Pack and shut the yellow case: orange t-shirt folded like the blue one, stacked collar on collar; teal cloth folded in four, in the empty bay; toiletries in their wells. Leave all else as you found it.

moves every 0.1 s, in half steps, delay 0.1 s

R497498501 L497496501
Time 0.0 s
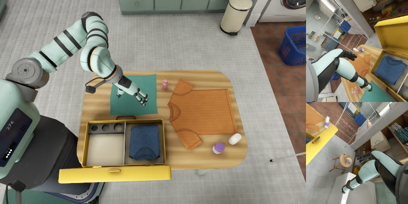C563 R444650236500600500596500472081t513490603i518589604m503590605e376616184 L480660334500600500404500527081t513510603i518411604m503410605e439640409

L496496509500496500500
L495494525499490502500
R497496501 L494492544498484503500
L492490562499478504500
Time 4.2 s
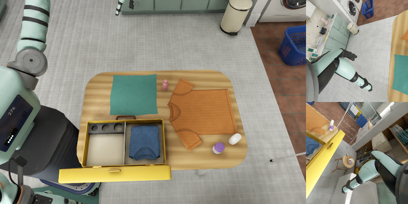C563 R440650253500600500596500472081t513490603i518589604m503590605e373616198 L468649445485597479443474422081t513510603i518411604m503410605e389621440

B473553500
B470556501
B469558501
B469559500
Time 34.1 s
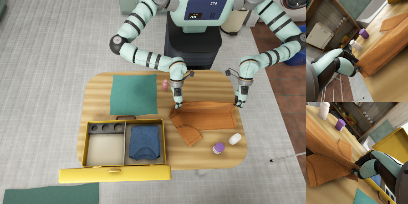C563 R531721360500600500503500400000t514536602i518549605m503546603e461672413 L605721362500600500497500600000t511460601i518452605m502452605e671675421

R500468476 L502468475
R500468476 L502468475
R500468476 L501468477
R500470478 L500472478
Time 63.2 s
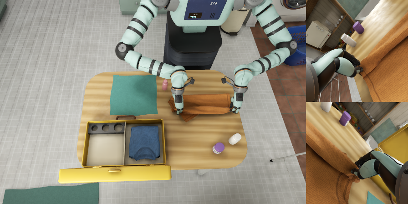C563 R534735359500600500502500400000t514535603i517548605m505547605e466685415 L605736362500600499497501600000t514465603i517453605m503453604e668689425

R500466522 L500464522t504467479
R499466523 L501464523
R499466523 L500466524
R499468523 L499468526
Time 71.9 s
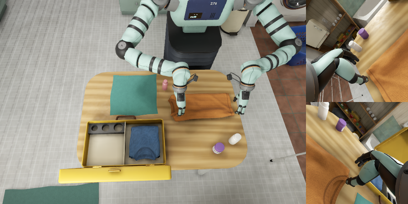C563 R534720356500600507503507400051t513507605i518571605m503571605e467678411 L604720359500600507498493600051t513493604i518429605m503429605e667681420

R503468538 L491468535
R504470541 L490470537
R505474539 L489474538
R504478537503500499500 L491478538503500499500
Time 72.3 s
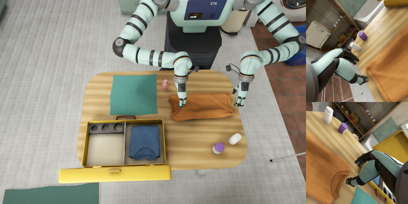C563 R535714365500600507503507400051t513507605i518571605m503571605e464675412 L602714366500600507498493600051t513493604i518429605m503429605e669677420

R503482531 L494482530
R501488523 L494488523
R501494513502500501500
L499496504
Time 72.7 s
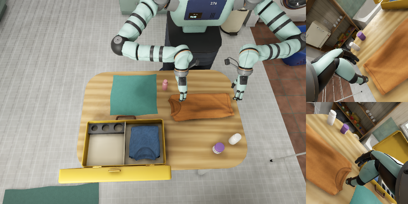C563 R535711370500600508503508400051t513507605i518571605m503571605e463672412 L601711372500600508498492600051t513493604i518429605m503429605e670675420

hold
hold
R511498512499502497500 L497498508502504501500
R522500525501504496500 L497500515502512504500m500499500
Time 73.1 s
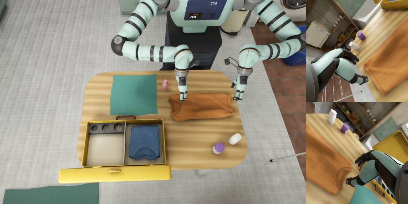C563 R536711371500600509503509400051t513507605i518571605m503571605e463672412 L601711372500600509498491600051t513493604i518429605m503429605e670674420

R536502536501504496500 L497504522501518506500
R548504547500506493500m500501500 L496504527502522508500i500499500
R553506553501508491500 L496506531503528509500
R559508559501508491500 L495508535504530508500t500501500
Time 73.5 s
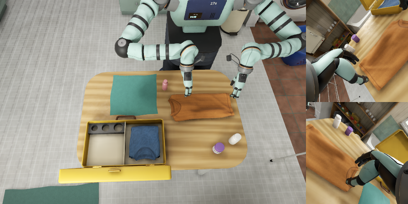C563 R545713379505599509499509400051t513507605i518571605m503571605e467673409 L600713377496599511514490599052t513493604i518429605m503429605e673676423

R560506560501508491500 L494508537504530508500
R559506559501508491500 L492506536503530509500
R556506557501508491500 L495506533503530509500
R548506550501508491500t500499500i500501500 L494506530503526509500
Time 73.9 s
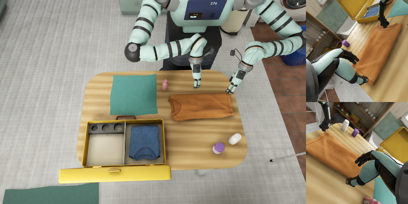C563 R558715392513599509493510401052t513507605i518571605m503571605e479675404 L598715385493599514537489592052t513493604i518429605m503428605e677679429

R536504539502506494500 L494504523503520507500
R526502530501504496500 L494502515502514504500
R513498516 L496500509
R501498506501500498500
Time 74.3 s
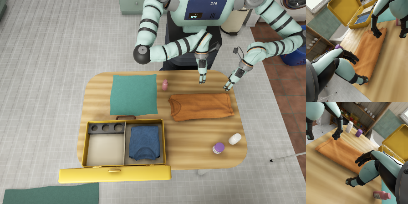C563 R566716399517598508489510401053t513507605i518572605m503571605e488675401 L597716389491598517550490586052t513493604i518429605m503428605e680681433

hold
hold
B500501500
B498509497
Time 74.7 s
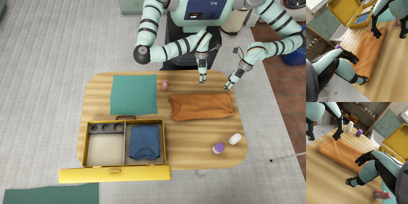C563 R566716399518598509489511401053t513507605i518572605m503571605e489675401 L597716389491598517550489586052t513493604i518429605m503428605e680681433

B494523493
B490537490
B489545488
B488547487
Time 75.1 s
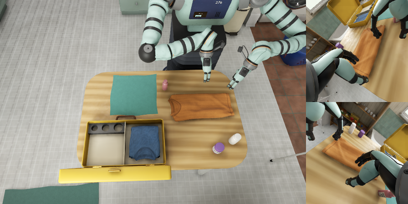C563 R575716403518598508487511401053t513507605i518572605m503572605e497675405 L606716392492598518552489585052t513493604i518429605m503428605e688681434

B489543487
B492533490
B496518495
B499507496
